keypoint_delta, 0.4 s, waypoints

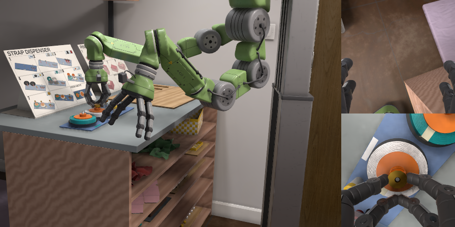R -302 385 1683, -1 100 0, -95 -1 -32, 20, tips 17 -18 145, 18 18 146, -18 4 146, -18 -5 146. L -120 317 1100, -33 91 -26, -75 -8 66, 126, tips 18 74 147, 18 -74 147, -18 -74 147, -18 74 147. Base. Camera 449, 1 24 97, 100 -3 0

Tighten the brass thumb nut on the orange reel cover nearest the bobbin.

R499499500503500504496500496t500499500i500501500m500501500r500499500 L500500500501500502499499499 B500501500
